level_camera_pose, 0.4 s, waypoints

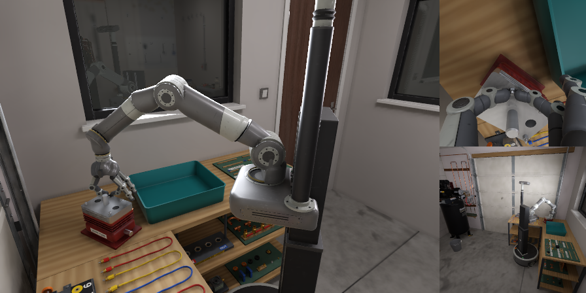R -493 602 977, 0 100 0, 99 0 10, 7, tips 0 -17 159, 30 100 174, 0 13 161, -30 101 174. Base. Camera 753, 0 35 94, 100 0 0
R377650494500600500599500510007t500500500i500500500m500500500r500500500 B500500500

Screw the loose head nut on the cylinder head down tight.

R377650494500600500577500564011t500501499i500517489m500500499r500517489
